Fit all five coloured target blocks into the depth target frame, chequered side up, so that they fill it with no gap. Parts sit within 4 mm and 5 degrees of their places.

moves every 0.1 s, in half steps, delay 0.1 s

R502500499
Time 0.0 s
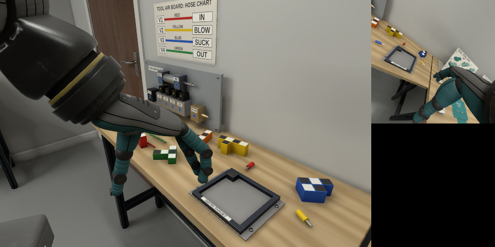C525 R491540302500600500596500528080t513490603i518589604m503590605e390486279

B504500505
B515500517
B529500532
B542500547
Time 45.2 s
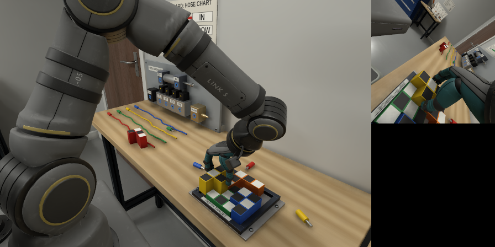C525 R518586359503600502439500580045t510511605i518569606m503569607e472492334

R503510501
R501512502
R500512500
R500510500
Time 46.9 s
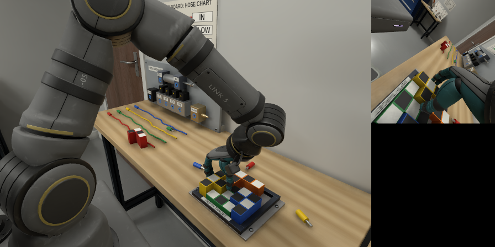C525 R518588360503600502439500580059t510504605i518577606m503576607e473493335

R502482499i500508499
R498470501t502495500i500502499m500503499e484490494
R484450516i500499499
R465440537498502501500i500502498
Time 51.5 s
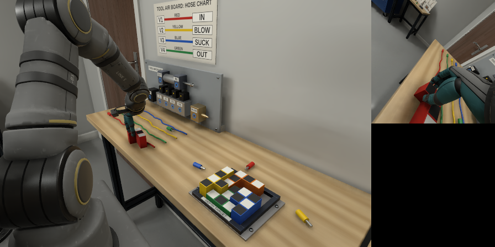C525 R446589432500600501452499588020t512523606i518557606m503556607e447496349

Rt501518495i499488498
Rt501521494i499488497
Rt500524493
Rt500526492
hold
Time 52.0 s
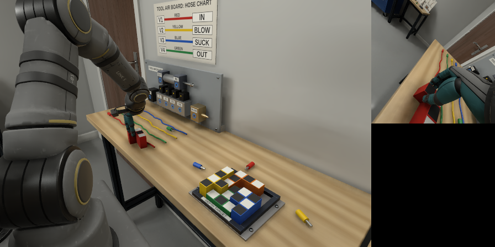C525 R446589432500600501453499588019t512523606i518555607m504555607e447496349

hold
R502488499
R502472499500502500500
R505442497500512500500
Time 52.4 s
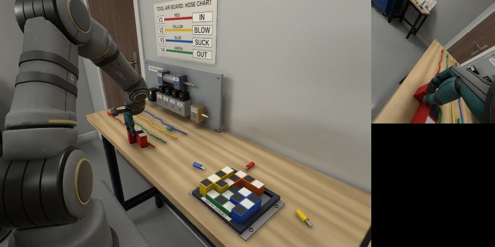C525 R446588432500600501453500588019t511524606i518555607m504556608e447495348

R512418489500526500500
R538412471500548500500
R566422447500566500500
R592448429500578500500
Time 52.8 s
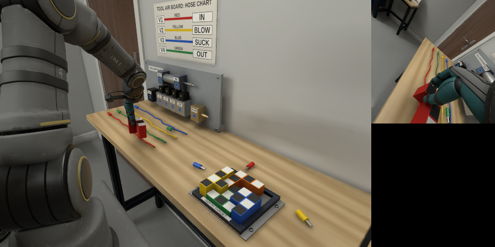C525 R452574428500600500476500597019t510524606i518555607m504556608e446488336

R602474420499582498500
R596492424499576498500
R584500435499568498500
R574500442500560500500
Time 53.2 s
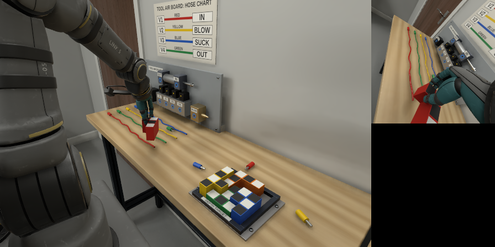C525 R468570414500600500522500597019t510524606i518555607m504556608e448484323

R572502446500558500500
R570502447499558498500e541498464
R573500447499560498500e537500469
R581498442499570498500e529502472
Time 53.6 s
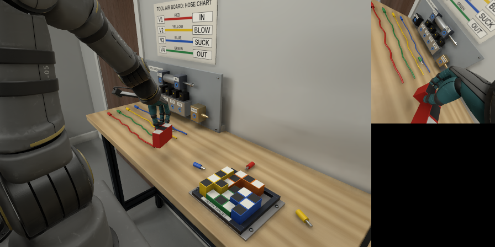C525 R480571405500600500555501584019t510524606i518555607m504556608e455483316

R593498431499580498500
R599498425498586497500
R599498422498586497500
R599498422498588497500
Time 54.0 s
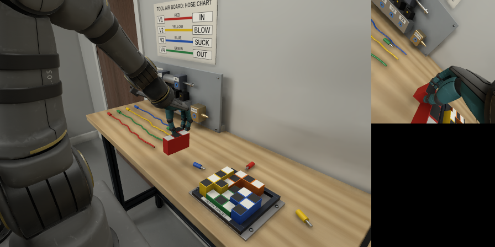C525 R498571391500600499591500542019t510524606i518555607m504556608e457484313

R601498421499588498500
R602500420497588499500
R604500418497588499500e456508574
R605500416497588499500e455516597
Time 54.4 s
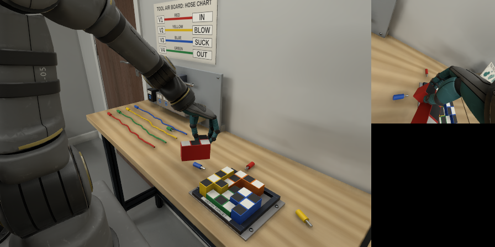C525 R516571377499600499599501489019t510524606i518555607m504556608e452484320

R607498416497586499500
R609498415499584498500
R607500416500580500500
R597504423500570500500
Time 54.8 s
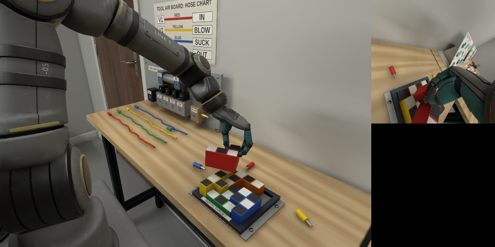C525 R535571362498600499581501441019t510524606i518555607m504556608e450489339

R586508431498558501500
R564518448500544500500
R545526464499532498500
R524528481
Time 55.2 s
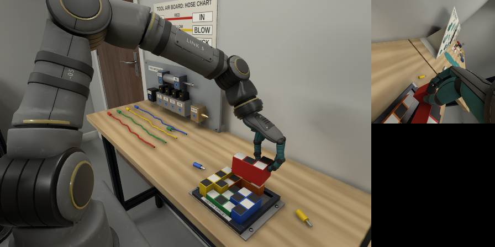C525 R545573354498600499564501423019t510524606i518555607m504556608e459496349

R512524492
R503514498500502500500
hold
hold
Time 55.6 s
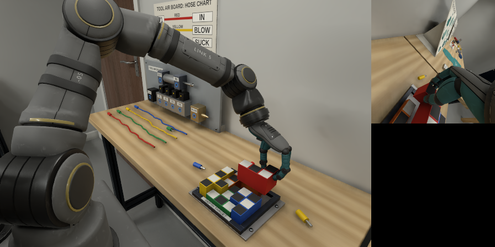C525 R547577353498600499561500421019t510524606i518555607m504556608e461498351

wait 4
R500500500498502501500
R498502501497504502500
R498504501496506501500
R498508501
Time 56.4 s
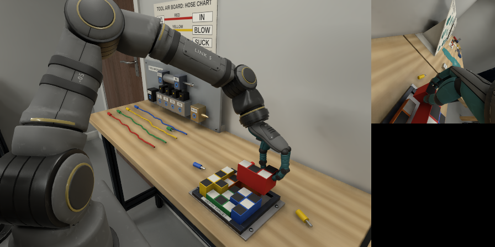C525 R546577353498600497559499419019t510524606i518555607m504556608e461499352

R500510500498502501500
R500512500
R502510499
R502508499
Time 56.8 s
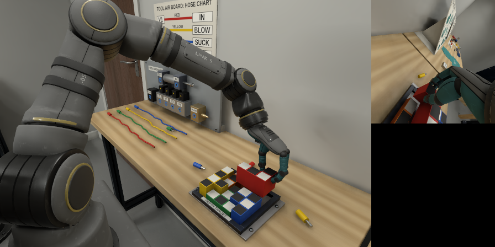C525 R546579353497600497559499419019t510524606i518555607m504556608e461500353

R500508500
R500508500
R500508500
R501506502
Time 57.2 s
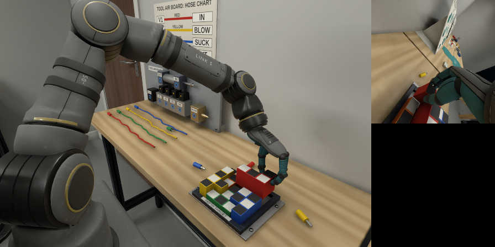C525 R546581353497600496559499419019t510524606i518555607m504556608e462501354

R501508502
R500508500
R500510500
R499512498
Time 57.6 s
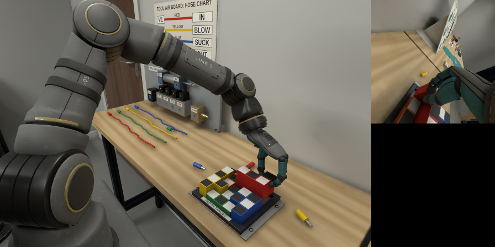C525 R546582353497600497559499419019t510524606i518555607m504556608e462502354

R499512498
R499514498
R501514497
R502514499
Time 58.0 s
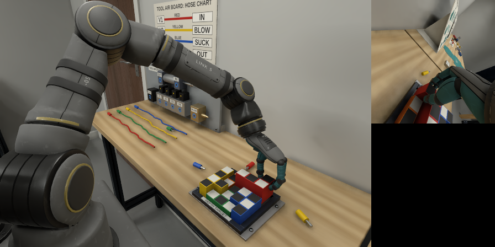C525 R546585353497600497559499419019t510524606i518555607m504556608e462502355

R502512499
R500512500
R500512500
R502510499
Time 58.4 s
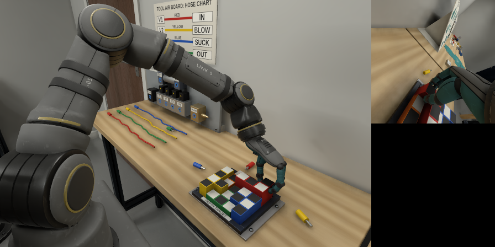C525 R546587353497600497559499419019t510524606i518555607m504556608e463504356

R502506499
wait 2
Rt502504499i499492498m500493498
R502500499t500501500i500498500m500498500
R502498499t500499500i500501500m500501500
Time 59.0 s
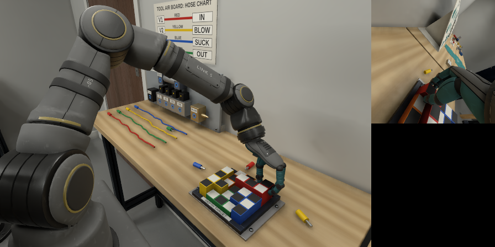C525 R546588353497600497559499419020t510522606i518555607m504556608e463504356

R500498500i500502500m500502500
R500498500t500500499i500503500m500503500
R500496500t500499500i500503500m500503500
R502494499t501495499i500505499m500505499
R502492499t502492499i500508499m500508498
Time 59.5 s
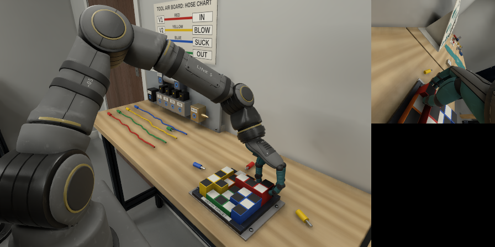C525 R546587353497600497559499419026t510520606i518559607m504560608e463503356

R502484499t502489499i500511499m500510498
R499472498t502492499i500507499m500506498
R499450498t501496499
R495432496
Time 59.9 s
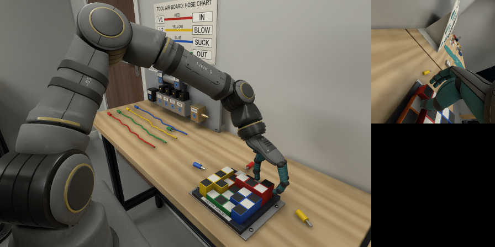C525 R546583353497600497559499419045t512510605i518568605m503568605e462501354

R485412493
R474402487
R464400483
R459410480
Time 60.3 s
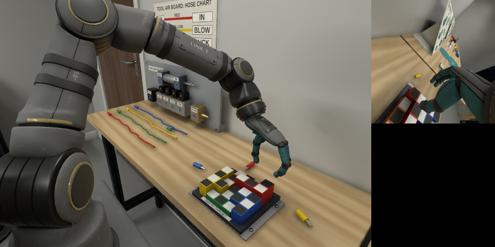C525 R543568352497600497559499419045t512510604i518568605m503568605e456494346

R467432484
R476456487
R488476494
hold
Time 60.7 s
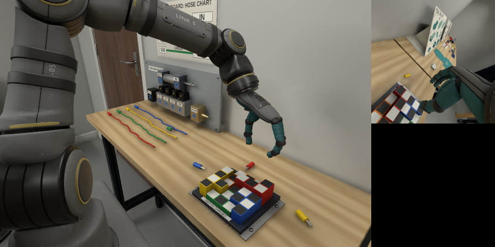C525 R537556349497600497559499419045t512510604i518568605m503568605e453489337

hold
hold
hold
hold
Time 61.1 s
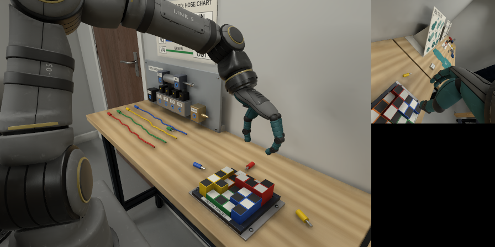C525 R537556349497600497559499419045t512510604i518568605m503568605e452489337

hold
hold
hold
hold
